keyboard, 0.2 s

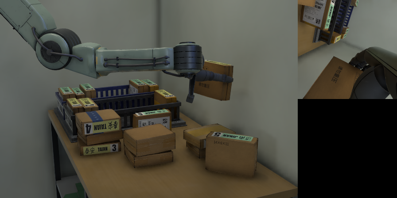R 187 271 1213, 75 33 57, -61 0 79, 115, tips 20 -17 145, 27 129 146, 5 128 148, -16 128 144. Base. Camera 521, 0 27 96, 100 1 0

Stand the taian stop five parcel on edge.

> f4 x4
